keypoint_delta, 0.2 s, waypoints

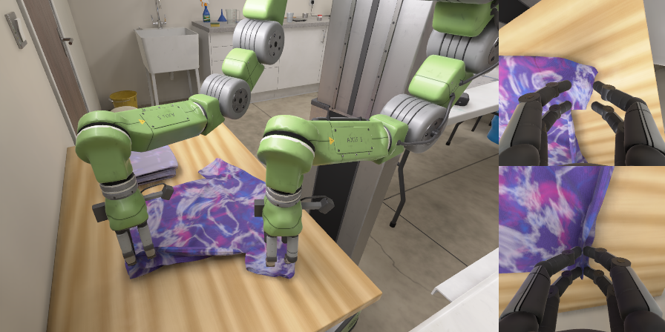R -220 471 365, 7 99 -14, 45 -15 -88, 0, tips 19 -6 148, 18 9 148, -18 9 148, -18 -6 148. L 63 451 363, 2 100 7, 1 7 -100, 31, tips 18 24 146, 18 -24 147, -18 -24 147, -18 24 146. Base. Camera 518, 1 57 82, 100 -1 0

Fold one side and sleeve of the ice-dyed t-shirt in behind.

R500500500t500530481i500457469m500457470r500541470 L502507498495500491503502500t500502500i500498500m500498500r500502500 B500500500
